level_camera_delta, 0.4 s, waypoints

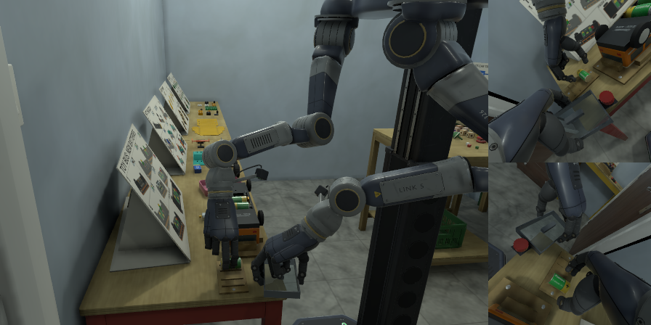R -29 482 700, -3 98 17, 14 17 -98, 49, tips 15 14 124, 24 79 125, 6 78 126, -10 40 66, -22 39 59. L 91 484 618, 0 100 0, 100 0 -4, 68, tips 14 -6 124, 23 -88 126, 6 -88 125, -10 -43 56, -22 -42 51. Base. Camera 530, 1 34 94, 100 -2 0

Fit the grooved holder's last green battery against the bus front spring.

R500522500500500500483t500508500i500491500m500489500r500500499l500500500 L500500501500499500486t505451487i498526497m500525494r500501500l500500500 B500501501
